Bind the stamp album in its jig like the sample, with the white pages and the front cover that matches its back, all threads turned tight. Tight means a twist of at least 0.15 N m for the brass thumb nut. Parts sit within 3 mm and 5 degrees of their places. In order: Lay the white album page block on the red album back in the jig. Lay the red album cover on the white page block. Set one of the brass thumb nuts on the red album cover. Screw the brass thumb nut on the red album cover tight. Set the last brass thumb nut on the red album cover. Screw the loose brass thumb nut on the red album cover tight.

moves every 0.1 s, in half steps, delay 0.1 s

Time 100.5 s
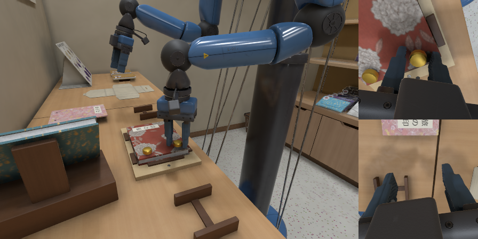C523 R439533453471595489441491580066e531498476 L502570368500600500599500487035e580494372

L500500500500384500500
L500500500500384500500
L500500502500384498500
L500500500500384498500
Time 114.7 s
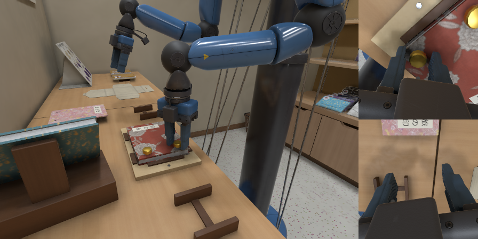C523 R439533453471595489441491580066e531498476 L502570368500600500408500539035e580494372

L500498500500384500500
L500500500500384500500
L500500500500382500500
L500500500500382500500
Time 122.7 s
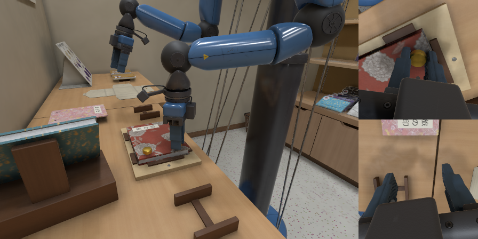C523 R439533453471595489441491580066e531498476 L502570368500600500478500403024e580494372

L500500500500614500500
L500500500500616500500
L500500500500614500500
L500500500500610500500
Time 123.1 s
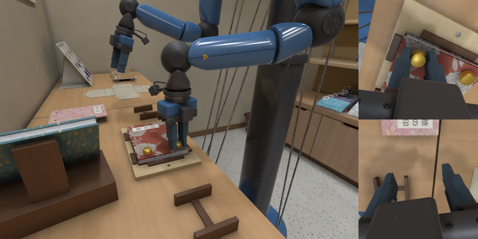C523 R439533453471595489441491580066e531498476 L502570368500600500414500449024e580494372

L500500500500584500500
L500500500502554500500
L500500500502540500500
L500500500500538500500
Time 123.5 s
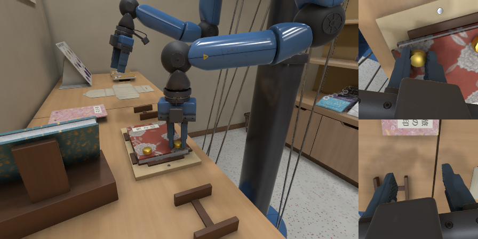C523 R439533453471595489441491580066e531498476 L502571368500600500401500510024e580494372

L500500500500538500500
L500500500500544500500
L500500500500570500500
L500500500500598500500
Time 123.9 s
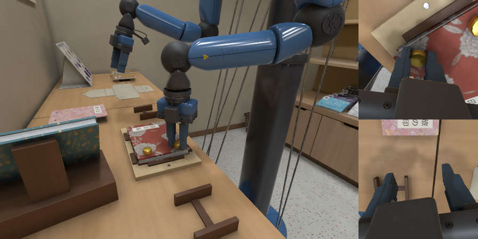C523 R439533453471595489441491580066e531498476 L502571368500600500408500540024e580494372

L500500500500612500500
L500500500500610500500
L500500500500588500500
L500500500500562500500
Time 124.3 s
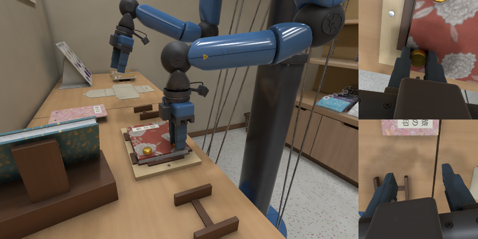C523 R439533453471595489441491580066e531498476 L502571368501600500464500593024e580494372

L500500500502550500500
L500500500502546500500
L500500500500534500500
L500500500500522500500
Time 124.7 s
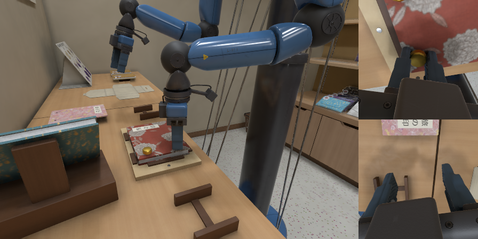C523 R439533453471595489441491580066e531498476 L502571368500600500506500600024e580494372

L500500500500516500500
L500500500500516500500
L500500500500516500500
L500500500500518500500
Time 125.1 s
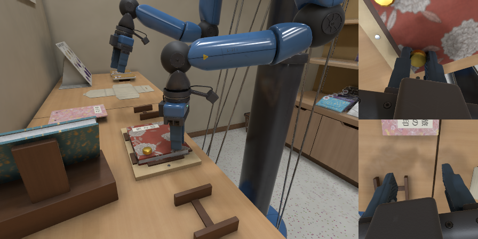C523 R439533453471595489441491580066e531498476 L502571368501600500521500598024e580494372

L500500500500530500500
L500500500500542500500
L500500500500548500500
L500500500500546500500
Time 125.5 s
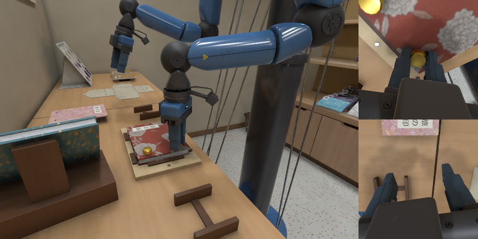C523 R439533453471595489441491580066e531498476 L502571368501600500542500591024e580494372

L500500500500534500500
L500500500500498500500
hold
hold
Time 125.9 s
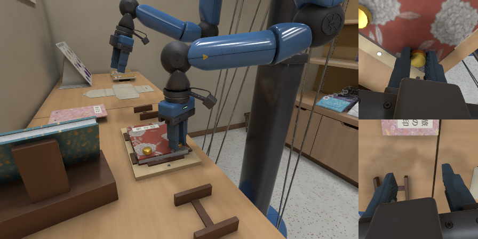C523 R439533453471595489441491580066e531498476 L502571368501600500559500581024e580494372

hold
hold
L500500500500514500500
L500500500500530502500
L500500500500538502500
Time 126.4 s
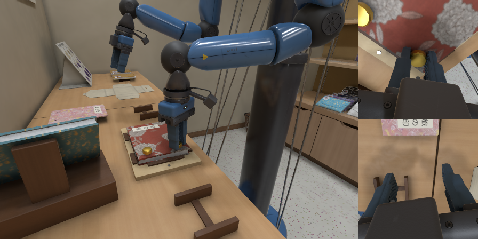C523 R439533453471595489441491580066e531498476 L502571368501600500560500580023e580494372

L502500500500536500500
L500500500500528500500
L500500500500518500500
L500500500500514500500
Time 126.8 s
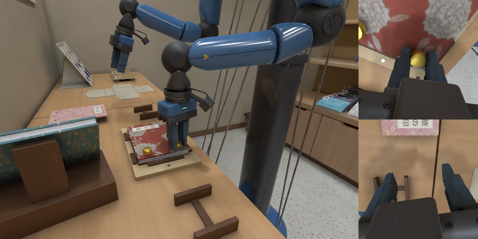C523 R439533453471595489441491580066e531498476 L502571368500600500578500563024e580494372

L500500500500514500500
L500500500500498500500
hold
hold
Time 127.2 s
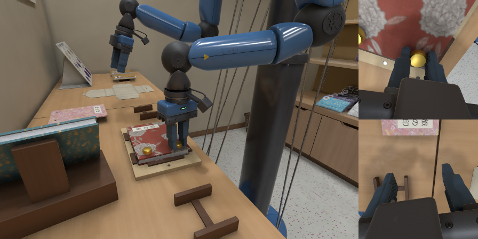C523 R439533453471595489441491580066e531498476 L502571368500600500581500559024e580494372

hold
hold
L500500500500498500515
hold
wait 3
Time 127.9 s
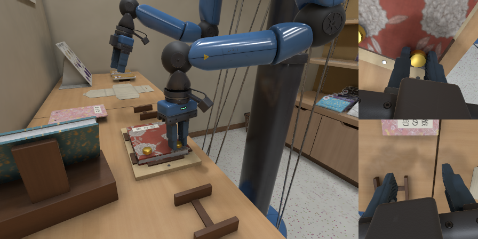C523 R439533453471595489441491580066e531498476 L502571368500600500580500560029e580494372

hold
L500498500
L500494500
L500490500
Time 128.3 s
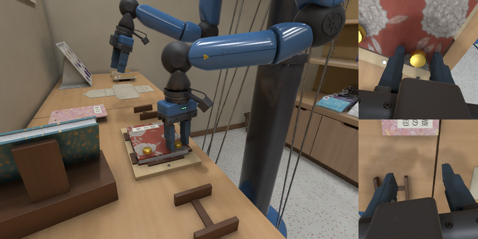C523 R439533453471595489441491580066e531498476 L502570368500600500580500560039e580494372

L502480500
L500470500
L500466500
L500470500
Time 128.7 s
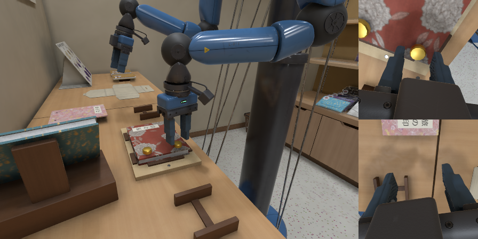C523 R439533453471595489441491580066e531498476 L502565368500600500580500560039e581494372

L500482500
L500494500
hold
hold
L503494495497486504500
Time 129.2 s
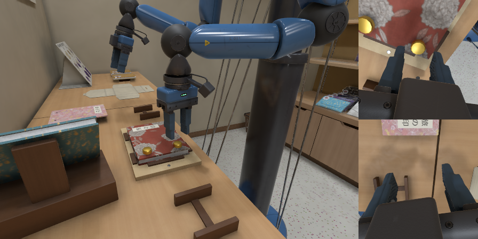C523 R439533453471595489441491580066e531498476 L502562368500600500580500560039e582493372

L506488489493468507504
L512482482489448512500
L515476477488432520508
L520472473489422524500
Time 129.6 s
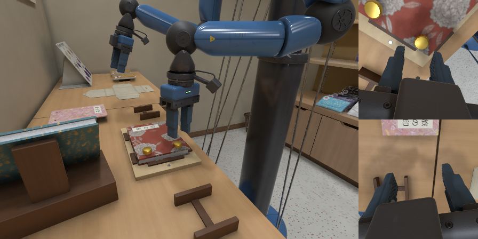C523 R439533453471595489441491580066e531498476 L503560366495600494564507577039e586492372

L520470471490416529511
L518470471494416531500
L518468471495416536503
L518468471498418538500
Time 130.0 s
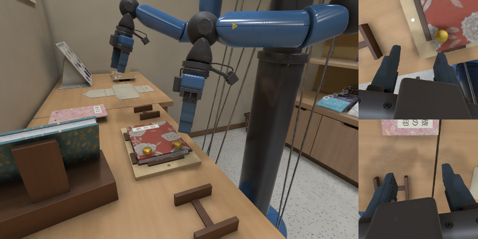C523 R440533453471595489441491580066e531498476 L508553360482596480504521598050e597486370

L518468471502422541500
L518472473504428542500
L515474477504438538503
L512480482505454527500
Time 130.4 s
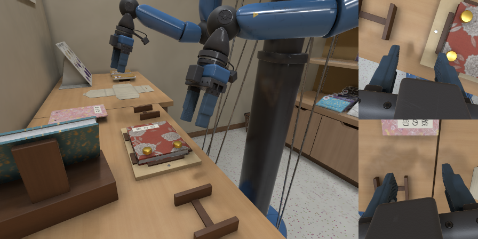C523 R439533453471595489441491580066e531498476 L512546353470589466444512582053e608479364

L506488489502472519500
L503496496500486510500
hold
L500500498
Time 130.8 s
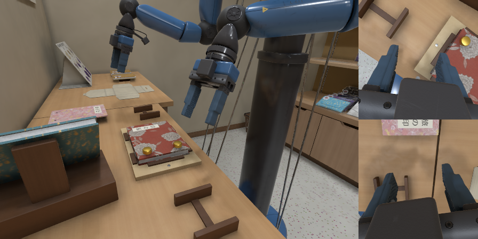C523 R439533453471595489441491580066e531498476 L513543351465585460425500566056e610476359

hold
hold
hold
hold
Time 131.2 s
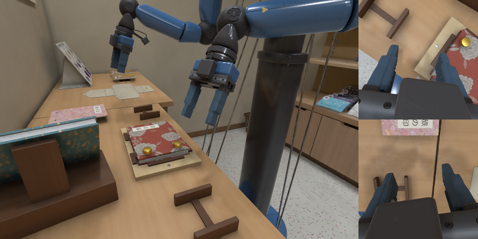C523 R439533453471595489441491580066e531498476 L513544351465585460425500566056e611476359

hold
hold
hold
hold
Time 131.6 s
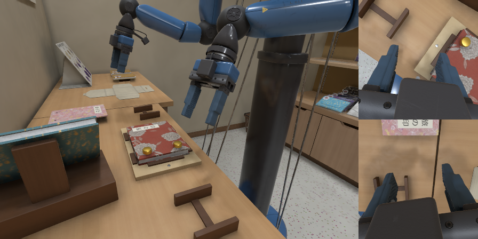C523 R439533453471595489441491580066e531498476 L513544351465585460425500566056e611476359

hold
hold
hold
hold
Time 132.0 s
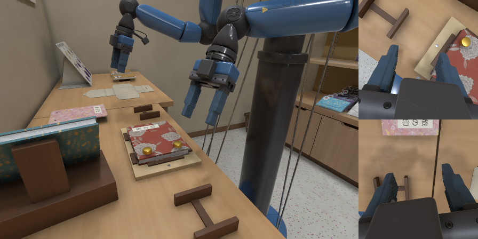C523 R439533453471595489441491580066e531498476 L513544351465585460425500566056e610476359

done
